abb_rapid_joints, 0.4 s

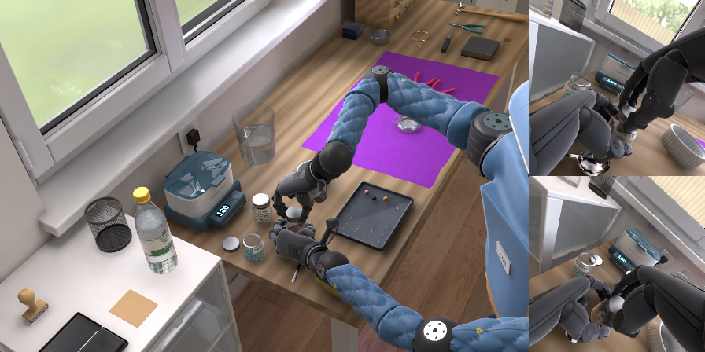R joints 106 67 -91 124 53 -92 94, 553 -352 822, 1 1 -100, 79 -61 0, 32, tips 20 23 123, 26 69 124, 6 73 124, -14 42 57. L joints 86 -18 -96 52 59 -10 91, 554 -351 778, -30 -85 -44, -94 33 0, 43, tips 18 -15 124, 26 -74 124, 6 -74 124, -14 -43 56. Torso joints 175. Camera 735 634 1847, -9 -74 -66, -97 21 -10
T_ROB_R: MoveAbsJ [106.2,67.0,-91.0,124.3,53.3,-92.3,94.1], vmax, fine, tool0;
T_ROB_R: g_MoveTo 31.6;
T_ROB_R: Set_thumb [20.4,23.0,122.9];
T_ROB_R: Set_index [25.6,69.3,124.1];
T_ROB_R: Set_middle [5.6,72.8,124.4];
T_ROB_R: Set_ring [-13.5,42.4,57.1];
T_ROB_L: MoveAbsJ [85.9,-17.8,-96.3,52.0,59.0,-9.5,91.0], vmax, fine, tool0;
T_ROB_L: g_MoveTo 42.9;
T_ROB_L: Set_thumb [18.4,-14.6,124.0];
T_ROB_L: Set_index [26.0,-74.0,124.2];
T_ROB_L: Set_middle [5.6,-74.1,123.7];
T_ROB_L: Set_ring [-13.6,-42.9,56.0];
Set_torso [174.6];

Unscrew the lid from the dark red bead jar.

T_ROB_R: MoveAbsJ [107.6,65.3,-92.7,123.7,54.0,-95.8,98.9], vmax, fine, tool0;
T_ROB_R: g_MoveTo 35.0;
T_ROB_R: Set_thumb [20.5,21.8,122.9];
T_ROB_R: Set_index [25.7,71.5,124.6];
T_ROB_R: Set_middle [5.6,74.0,124.5];
T_ROB_R: Set_ring [-13.3,41.7,57.5];
T_ROB_L: MoveAbsJ [87.5,-17.4,-98.9,52.7,62.8,-8.0,90.2], vmax, fine, tool0;
T_ROB_L: g_MoveTo 28.2;
T_ROB_L: Set_thumb [24.2,-71.8,96.7];
T_ROB_L: Set_index [23.2,-44.1,114.7];
T_ROB_L: Set_middle [5.6,-47.9,113.9];
T_ROB_L: Set_ring [-13.5,-42.9,55.9];
Set_torso [175.6];
